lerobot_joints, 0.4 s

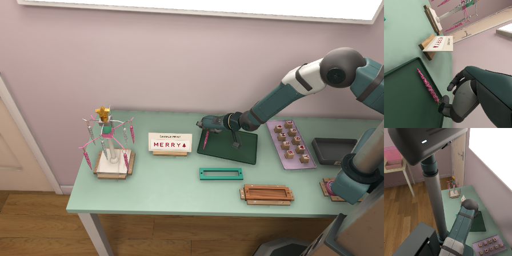R joints -94 73 82 -30 -32, 17 687 38, 29 38 -88, -48 85 21, 6, tips 18 32 107, 18 63 108, 7 43 74. Torso joints 740. Base. Camera -655 247 872, 55 42 -72, 66 -75 6
{"j1.pos": -94.0, "j2.pos": 72.5, "j3.pos": 82.4, "j4.pos": -29.8, "j5.pos": -31.9, "grip.pos": 6, "thumb_x.pos": 17.8, "thumb_y.pos": 31.8, "thumb_z.pos": 106.7, "index_x.pos": 17.7, "index_y.pos": 62.5, "index_z.pos": 108.2, "middle_x.pos": 6.6, "middle_y.pos": 43.2, "middle_z.pos": 73.6, "t1.pos": 739.7, "forward.pos": 0.0, "left.pos": 0.0, "turn_left.pos": 0.0}

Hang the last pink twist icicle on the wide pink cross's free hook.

{"j1.pos": -93.8, "j2.pos": 75.4, "j3.pos": 80.3, "j4.pos": -30.6, "j5.pos": -32.1, "grip.pos": 6, "thumb_x.pos": 17.8, "thumb_y.pos": 31.8, "thumb_z.pos": 106.7, "index_x.pos": 17.4, "index_y.pos": 62.4, "index_z.pos": 108.1, "middle_x.pos": 6.6, "middle_y.pos": 43.3, "middle_z.pos": 73.8, "t1.pos": 739.7, "forward.pos": 0.0, "left.pos": 0.0, "turn_left.pos": 0.0}
